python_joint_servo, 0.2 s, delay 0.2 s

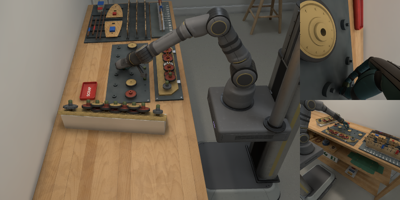R joints 7 23 3 101 -74 29 39, 577 -142 838, 2 -65 -76, 100 2 0, 3, tips 13 28 105, 13 52 106, 6 36 57. Torso joints 383. Base. Camera 427 983 1673, 2 -73 -68, -100 0 -4
arm.servo_j([0.120, 0.400, 0.049, 1.758, -1.285, 0.511, 0.675])
arm.gripper.move(0.003)
arm.move_thumb(0.013, 0.028, 0.105)
arm.move_index(0.013, 0.052, 0.106)
arm.move_middle(0.006, 0.036, 0.057)
torso.move(0.383)
base.move(0.000, 0.000, 0.000)

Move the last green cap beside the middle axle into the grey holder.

arm.servo_j([0.125, 0.402, 0.052, 1.759, -1.287, 0.510, 0.677])
arm.gripper.move(0.010)
arm.move_thumb(0.015, 0.022, 0.105)
arm.move_index(0.013, 0.056, 0.106)
arm.move_middle(0.006, 0.037, 0.057)
